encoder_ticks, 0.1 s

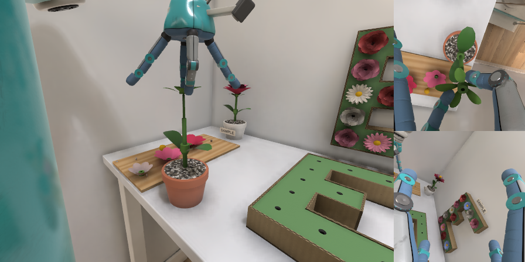R joints 53 54 4 115 -76 61 -92, 447 -180 479, 38 92 -7, 92 -38 -7, 126, tips 0 -73 123, 72 0 123, 0 72 123, -72 0 123. L joints 83 92 -60 134 -68 95 -54, 314 326 226, -3 4 -100, -44 -90 -3, 24, tips 0 19 123, 91 0 113, 0 -18 123, -91 0 113. Torso joints 384. Base. Head 52 17. Camera 135 73 240, 59 75 -30, 78 -62 0
2654,2658,2094,3354,1185,2744,1004,126,0,-73,123,72,0,123,0,72,123,-72,0,123,2993,3096,1369,3571,1269,3125,1438,24,0,19,123,91,0,113,0,-18,123,-91,0,113,384,0,0,2048,2634,2243

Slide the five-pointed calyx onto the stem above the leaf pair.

2654,2658,2094,3354,1185,2744,1004,126,0,-73,123,72,0,123,0,72,123,-72,0,123,2984,3097,1366,3575,1260,3117,1437,21,0,18,122,95,0,110,0,-17,122,-95,0,109,384,0,0,2048,2634,2243
